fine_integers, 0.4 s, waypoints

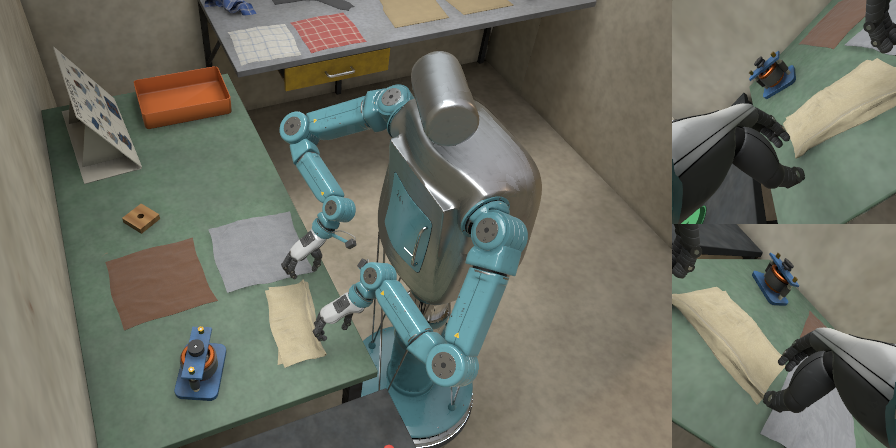R 362 -113 84, 0 0 -100, 100 -1 0, 46, tips 15 17 124, 21 77 125, 4 77 125. L 362 97 83, 0 0 -100, -100 1 0, 46, tips 15 -17 124, 21 -77 125, 4 -77 125. Base. Camera 777 954 1512, -29 -61 -73, -92 40 3
36170,-11316,8393,22342,22075,29,4555,1525,1669,12424,2109,7705,12539,416,7742,12531,36174,9729,8307,22099,-22275,50,4573,1513,-1651,12437,2144,-7713,12525,382,-7734,12513,0,0,0

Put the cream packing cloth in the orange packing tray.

37198,-8914,7964,18018,25691,-3,4981,1526,1405,12423,2109,7879,12539,417,7914,12530,41169,8882,8112,16722,-26580,-44,4937,1516,-1480,12437,2143,-7878,12525,383,-7975,12512,6,-11,1
